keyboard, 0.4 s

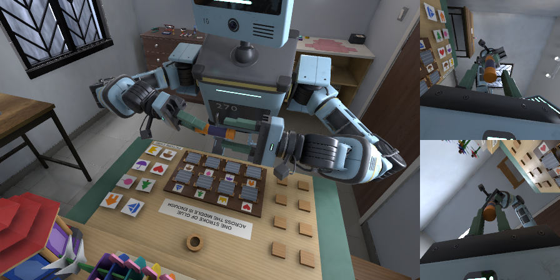R -16 309 416, 85 13 -51, 15 87 47, 25. L 49 309 396, -95 0 30, 6 -98 17, 52. Base. Camera 1434, 1 64 77, 100 -2 0

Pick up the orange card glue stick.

R> x9 L> a5 w2
